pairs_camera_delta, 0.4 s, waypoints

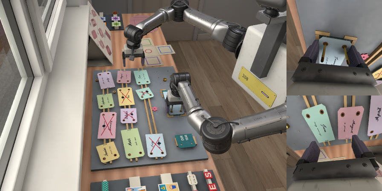R -53 -177 1371, -3 75 66, -99 7 -12, 88. L 159 63 1233, -4 75 66, -99 6 -12, 75. Base. Camera 894, 3 -75 -66

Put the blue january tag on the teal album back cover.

R: position x=+0 y=+0 z=+0 | L: position x=+0 y=+0 z=+0 grip=+13
